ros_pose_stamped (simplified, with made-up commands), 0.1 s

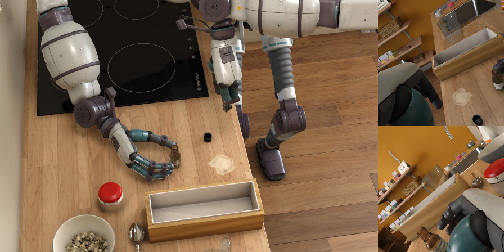R 592 -398 37, 21 95 -25, 98 -21 3, 59, tips 21 18 153, 30 97 154, 6 97 154. L 502 -234 148, 0 0 -100, -98 -17 0, 25, tips 21 -26 153, 22 -89 155, 8 -54 93. Camera 1590 -456 1418, -62 7 -78, 14 99 -2
right_pose: {position: {x: 0.5923, y: -0.3975, z: 0.0374}, orientation: {x: -0.608, y: -0.504, z: -0.484, w: 0.377}}
right_gripper: {position: 0.0586}
right_thumb: {thumb_x: 0.0209, thumb_y: 0.0182, thumb_z: 0.1534}
right_index: {index_x: 0.0302, index_y: 0.0972, index_z: 0.1544}
right_middle: {middle_x: 0.0061, middle_y: 0.0972, middle_z: 0.1542}
left_pose: {position: {x: 0.5025, y: -0.2342, z: 0.1478}, orientation: {x: 0.766, y: -0.642, z: 0.001, w: 0.002}}
left_gripper: {position: 0.0251}
left_thumb: {thumb_x: 0.0212, thumb_y: -0.0264, thumb_z: 0.1529}
left_index: {index_x: 0.0222, index_y: -0.0894, index_z: 0.1548}
left_middle: {middle_x: 0.0084, middle_y: -0.0543, middle_z: 0.0927}

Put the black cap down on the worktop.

right_pose: {position: {x: 0.5882, y: -0.4199, z: 0.0453}, orientation: {x: -0.608, y: -0.504, z: -0.484, w: 0.377}}
right_gripper: {position: 0.0584}
right_thumb: {thumb_x: 0.0209, thumb_y: 0.0183, thumb_z: 0.1534}
right_index: {index_x: 0.0302, index_y: 0.0971, index_z: 0.1545}
right_middle: {middle_x: 0.0061, middle_y: 0.0978, middle_z: 0.1541}
left_pose: {position: {x: 0.4964, y: -0.2251, z: 0.1588}, orientation: {x: 0.767, y: -0.642, z: -0.002, w: 0.001}}
left_gripper: {position: 0.0249}
left_thumb: {thumb_x: 0.0213, thumb_y: -0.0264, thumb_z: 0.1529}
left_index: {index_x: 0.0221, index_y: -0.0895, index_z: 0.1547}
left_middle: {middle_x: 0.0089, middle_y: -0.0547, middle_z: 0.0930}
